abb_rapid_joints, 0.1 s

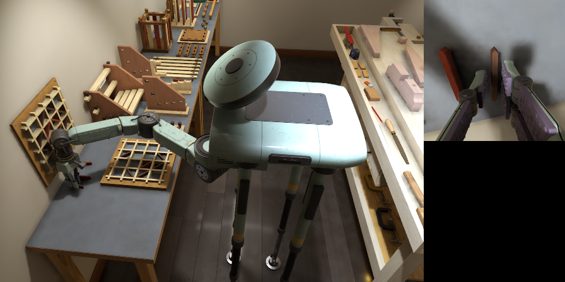R joints 39 92 -86 71 -87 91 -135, 855 -19 33, 2 8 -100, 22 97 8, 17. Torso joints 616. Base. Camera 129 834 1133, 9 -73 -68, -99 -11 -1
MoveAbsJ [39.2,91.7,-85.5,71.2,-86.6,91.3,-135.2], vmax, fine, tool0;
g_MoveTo 17.4;
Set_torso [615.6];
Set_base [0.0,0.0,0.0];

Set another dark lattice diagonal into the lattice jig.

MoveAbsJ [39.1,91.6,-85.8,71.4,-86.8,91.1,-135.0], vmax, fine, tool0;
Set_base [0.1,0.0,0.0];
